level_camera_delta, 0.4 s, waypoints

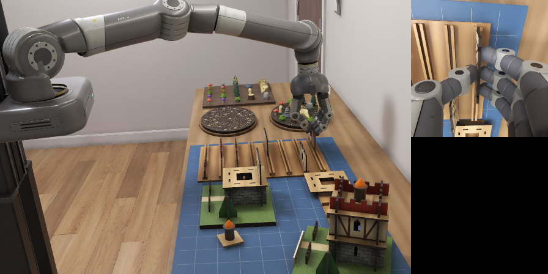R 292 537 1368, 7 100 0, 100 -7 -3, 0, tips 0 -13 175, 30 8 178, 0 8 178, -30 9 177. Base. Camera 624, -3 37 93, 100 8 0

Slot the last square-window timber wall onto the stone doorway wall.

R465441465500499493501t500521490i500489495m500489495r500491496 B500500500
